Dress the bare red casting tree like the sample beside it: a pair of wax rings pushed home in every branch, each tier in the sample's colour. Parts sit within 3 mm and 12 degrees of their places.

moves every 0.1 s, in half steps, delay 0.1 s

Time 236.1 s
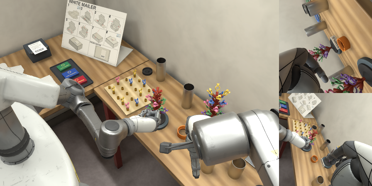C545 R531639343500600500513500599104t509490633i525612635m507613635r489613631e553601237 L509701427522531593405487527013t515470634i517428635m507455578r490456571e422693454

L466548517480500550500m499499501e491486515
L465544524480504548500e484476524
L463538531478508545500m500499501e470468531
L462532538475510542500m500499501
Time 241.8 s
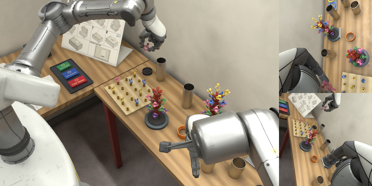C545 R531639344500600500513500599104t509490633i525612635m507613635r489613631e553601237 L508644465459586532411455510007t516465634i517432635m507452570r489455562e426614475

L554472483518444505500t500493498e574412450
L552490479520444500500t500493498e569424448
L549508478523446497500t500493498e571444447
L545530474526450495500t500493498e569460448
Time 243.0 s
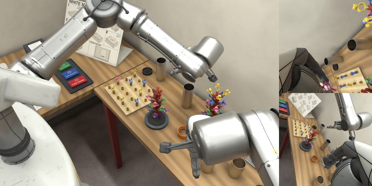C545 R531639343500600500513500599104t509490633i525612635m507613635r489613631e553601237 L534666447433572520457484411007t516465634i517432635m507452570r489455562e476590437

L489606474528484505500t499493498e563574440
L478590485519488505500t499493498e540570467
L472572495512494503500t499493498
L469546505t499493498
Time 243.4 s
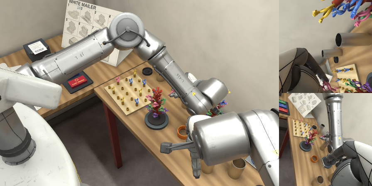C545 R531639343500600500513500599104t509490633i525612635m507613635r489613631e553601237 L533688442427564525469502405007t516465634i517432635m507452570r489455562e489604424

L472526506t499493498
L484510503t499493498
L494502501t499493498
L497498499500498500500t499493498
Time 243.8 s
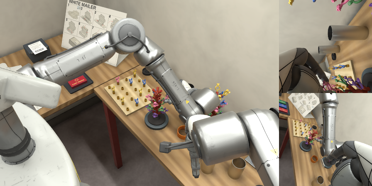C545 R530639344500600500513500599104t509490633i525612635m507613635r489613631e553601237 L528695443427563526470504405007t516465634i517432635m507452570r489455562e489608426

Lt499493498
Lt499493498
L496498502t499493498
Lt499493498
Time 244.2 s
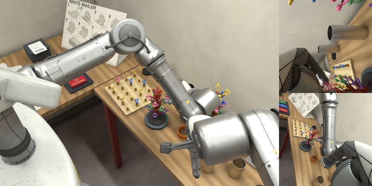C545 R531639343500600500513500599104t509490633i525612635m507613635r489613631e553601237 L528695443426563525471504404007t516465634i517432635m507452570r489455562e489608426

L496498502t499493498
L495498502t499493498
Lt499493498
Lt499493498
Lt499493498
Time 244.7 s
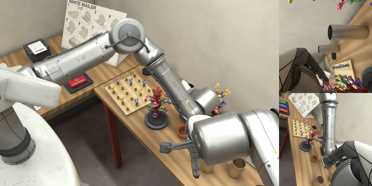C545 R531639343500600500513500599104t509490633i525612635m507613635r489613631e553601237 L527695443426563525471504404007t516465634i517432635m507452570r489455562e489608426

Lt499493498
L496500500t499493498
L495502498503500497500t499493498
L493504499502500495500t499493498
L492504501t499493498
L492504501t499493498
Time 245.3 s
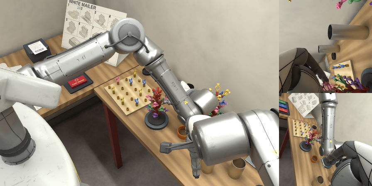C545 R531639343500600500513500599104t509490633i525612635m507613635r489613631e553601237 L527696443428564526471506405007t516465634i517432635m507452570r489455562e489608426

L492506501t499493498
L492506501t499493498
Lt498493498
Lt498493498
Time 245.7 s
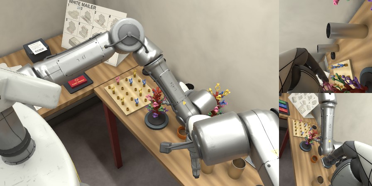C545 R531639343500600500513500599104t509490633i525612635m507613635r489613631e553601237 L526698443428564526471506405007t516465634i517432635m507452570r489455562e488608427

Lt498493498
Lt498493498
Lt498493498
Lt498493498
L494502501501500502500t498493498
L492508501502500505500t498493498
L492510501503500507500t498493498
L492508501502500505500t498493498
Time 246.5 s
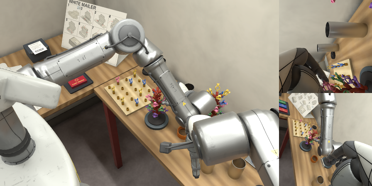C545 R531639343500600500513500599104t509490633i525612635m507613635r489613631e553601237 L525698443427563526471506405007t516465634i517432635m507452570r489455562e489609427

Lt498493498
L496500502t498493498
Lt498493498
Lt498493498
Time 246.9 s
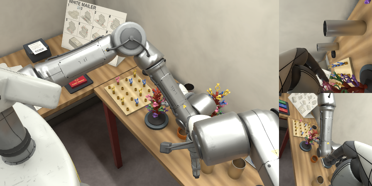C545 R531639343500600500513500599104t509490633i525612635m507613635r489613631e553601237 L525699444425560527471506405007t516465634i517432635m507452570r489455562e489611426

Lt499495499i501505499
Lt499498500i500502500
Lt500501500i500499500
hold
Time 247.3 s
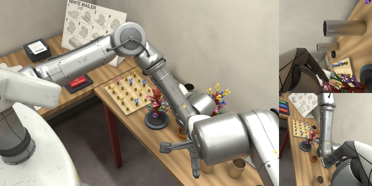C545 R531639343500600500513500599104t509490633i525612635m507613635r489613631e553601237 L525700444425560527471506405008t516465634i517432635m507452570r489455562e489611426

Li500499500
Lt500501500i500499500
Lt500502500i500498500
hold
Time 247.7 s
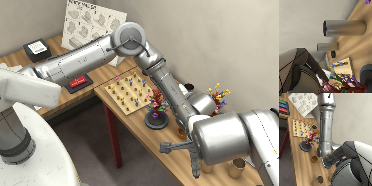C545 R531639343500600500513500599104t509490633i525612635m507613635r489613631e553601237 L525700444425560527471506405010t516467634i517430635m507452570r489455562e489611426

L499496498t500503500m500500502r500501502
L507486497m500501505r500501505
L515474495m500500505r500501506
L523464497m500501507r501501506
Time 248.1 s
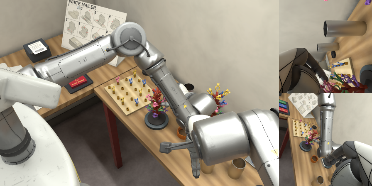C545 R531639343500600500513500599104t509490633i525612635m507613635r489613631e553601237 L525699443425560527471506405014t515470634i517428635m507452572r489455565e490611426

L525458502499498498500
L513462525498492495500m500501504
L497468554498486490500m500500502r500500501e484484522
L477474582496480486500e471482543
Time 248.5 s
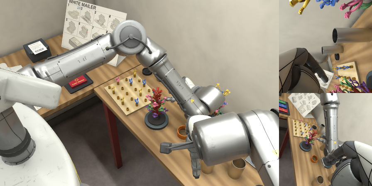C545 R531639343500600500513500599104t509490633i525612635m507613635r489613631e553601237 L531691445425562525473506404013t515470634i517428635m507453579r490457570e489608425

L461476600497474484500e458480558
L447484608498472481500
L437492606498472481500
L429500601498472481500
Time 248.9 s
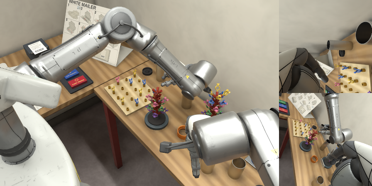C545 R531639344500600500513500599104t509490633i525612635m507613635r489613631e553601237 L524687464430571510491506401013t515470634i517428635m507453580r489456571e481603437

L422504597501470482500e438494562
L416510592502470484500e438498558
L412516584502470484500e435502555
L408524580504472483500e432506554
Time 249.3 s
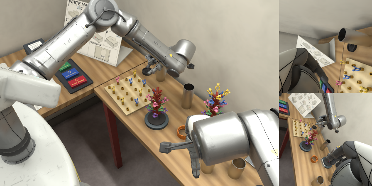C545 R531639344500600500513500599104t509490633i525612635m507613635r489613631e553601237 L508688485439579495514505401013t515470634i517428635m507453580r489456571e466601452

L405532572504472483500e432508549
L401538563503472486500e428520551
L400546555503474488500e421538554
L406552545504476489500
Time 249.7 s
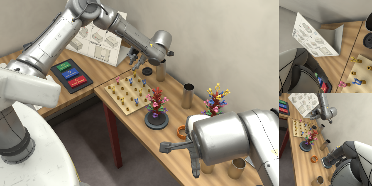C545 R531639344500600500513500599104t509490633i525612635m507613635r489613631e553601237 L489696500451586485536504407013t515470634i517428635m507453580r489456571e450602463

L419558533505480491500
L443558520504486494500
L463554510502492495500e476548519
L482542504501496497500e482546514
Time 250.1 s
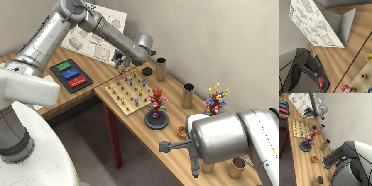C545 R530639344500600500513500599104t509490633i525612635m507613635r489613631e553601237 L472708508460589481550503413013t515470634i517428635m507453580r489456571e437609471

L493530499e504532505
L499516498
hold
hold
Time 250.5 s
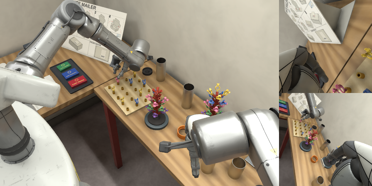C545 R530639344500600500513500599104t509490633i525612635m507613635r489613631e553601237 L470716508461590480551503414013t515470634i517428635m507453580r489456571e435615473

hold
hold
hold
L499498498
L500498496
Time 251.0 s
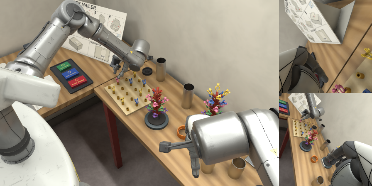C545 R530639344500600500513500599104t509490633i525612635m507613635r489613631e553601237 L470715508461590480551503414013t515470634i517428635m507453580r489456571e435615473

hold
hold
hold
L497522499
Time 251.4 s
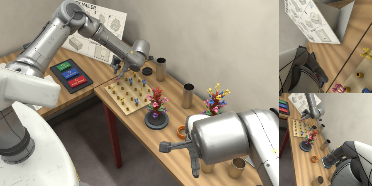C545 R530639344500600500513500599104t509490633i525612635m507613635r489613631e553601237 L471715508461590480551503414013t515470634i517428635m507453580r489456571e435615473

L498542501
L496544502
L497532499
L497516497
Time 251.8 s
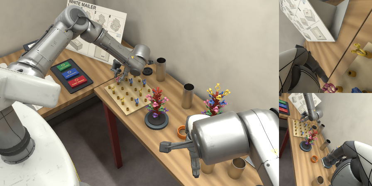C545 R531639344500600500513500599104t509490633i525612635m507613635r489613631e553601237 L470723508461590480551503414013t515470634i517428635m507453580r489456571e437620473

L499504498
L497498499
hold
Lt500498500
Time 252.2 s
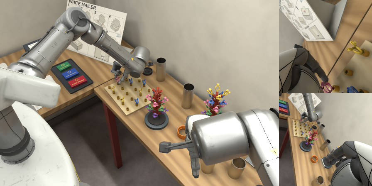C545 R530639344500600500513500599104t509490633i525612635m507613635r489613631e553601237 L470725508461590480551503414013t515470634i517428635m507453580r489456571e438622473

Lt501495500i500504500
hold
Lt501496500i500504500
Lt500499500i500501500
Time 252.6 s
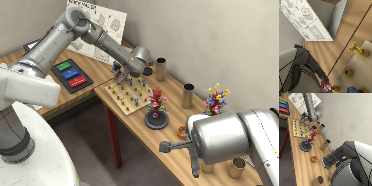C545 R531639344500600500513500599104t509490633i525612635m507613635r489613631e553601237 L470725508461590480551503414008t516466634i517431635m507453580r489456571e437622473

Lt500495499i500505499m500500499r500500499
L499496498t501493498i501507498m500500496r500500497
L499482498t501492498i501508498
L500466500t500493498m500500497r500500497
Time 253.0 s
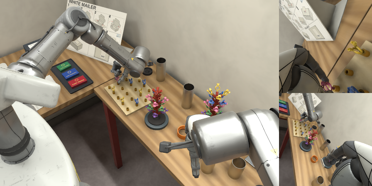C545 R531639344500600500513500599104t509490633i525612635m507613635r489613631e553601237 L471724508461590480551503414007t516465634i517432635m507453577r489456569e437622473

L508446499497504497500t501493498m500500497r500500497
L521432497494510492500t501493498m500500497r500500497e484454498
L537436495488520481500t500493498m500500497r500500497e478452499
L554448489481532471500t500493498m500500497r500499497
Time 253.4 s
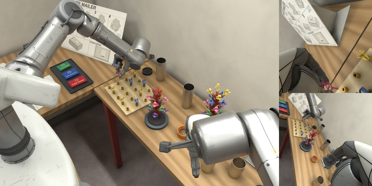C545 R530639344500600500513500599104t509490633i525612635m507613635r489613631e553601237 L474712508464591479546498411006t516465634i517432635m507453573r489456565e434615473

L561458484476540469500
L562466482474544470500t500493498m500499498r500499499
L558474477475548472500t500493498r500499499
L554476474475550474500
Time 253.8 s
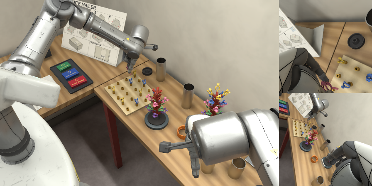C545 R530639344500600500513500599104t509490633i525612635m507613635r489613631e553601237 L488704504476593472515475404007t516465634i517432635m507452570r489455563e427608474

L551478471475550478500
L547480468479552481500e496500502
L546480467481554482500
L545478463484554483500t500493498
